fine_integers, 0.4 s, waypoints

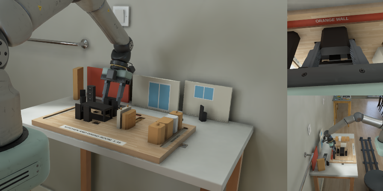R 614 115 63, -34 0 -94, 0 -100 0, 53. Base. Camera -236 -490 360, 85 46 -25, 49 -87 5
61399,11529,6298,30900,52,-5415,5294,0,0,0

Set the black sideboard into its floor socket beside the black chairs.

61392,11522,6090,30909,47,-5414,6792,-2,-1,0
